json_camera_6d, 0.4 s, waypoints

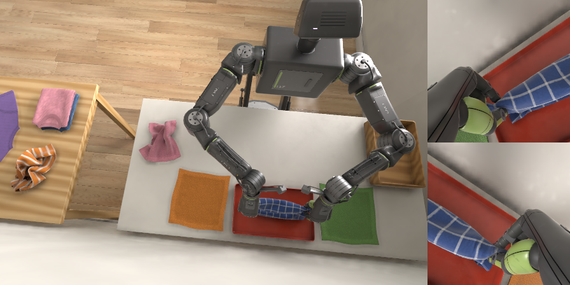R 159 256 983, 11 10 99, -10 99 -8, 0, tips 15 40 125, 16 53 126, 6 45 63, -10 43 56, -22 42 51. L 384 272 976, -6 9 99, 10 -99 10, 0, tips 16 -44 122, 16 -60 125, 7 -45 62, -10 -43 56, -22 -42 51. Base. Camera 1125, 0 -29 -96
{"right": {"position": [0.159, 0.256, 0.983], "rotation": [0.989, 0.092, -0.115, -0.102, 0.991, -0.085], "gripper": 0.000, "thumb": [0.015, 0.040, 0.125], "index": [0.016, 0.053, 0.126], "middle": [0.006, 0.045, 0.063], "ring": [-0.010, 0.043, 0.056], "little": [-0.022, 0.042, 0.051]}, "left": {"position": [0.384, 0.272, 0.976], "rotation": [-0.993, -0.106, -0.054, 0.100, -0.990, 0.100], "gripper": 0.000, "thumb": [0.016, -0.044, 0.122], "index": [0.016, -0.060, 0.125], "middle": [0.007, -0.045, 0.062], "ring": [-0.010, -0.043, 0.056], "little": [-0.022, -0.042, 0.051]}, "base": [0.000, 0.000, 0.000]}

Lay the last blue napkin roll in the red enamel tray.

{"right": {"position": [0.153, 0.322, 1.009], "rotation": [0.989, 0.094, -0.116, -0.097, 0.995, -0.027], "gripper": 0.000, "thumb": [0.019, 0.075, 0.107], "index": [0.024, 0.018, 0.106], "middle": [0.006, 0.045, 0.063], "ring": [-0.010, 0.043, 0.056], "little": [-0.021, 0.041, 0.051]}, "left": {"position": [0.378, 0.339, 1.003], "rotation": [-0.994, -0.098, -0.054, 0.096, -0.995, 0.040], "gripper": 0.000, "thumb": [0.019, -0.068, 0.110], "index": [0.021, -0.032, 0.111], "middle": [0.007, -0.045, 0.063], "ring": [-0.010, -0.043, 0.056], "little": [-0.021, -0.041, 0.051]}, "base": [0.000, 0.000, 0.000]}
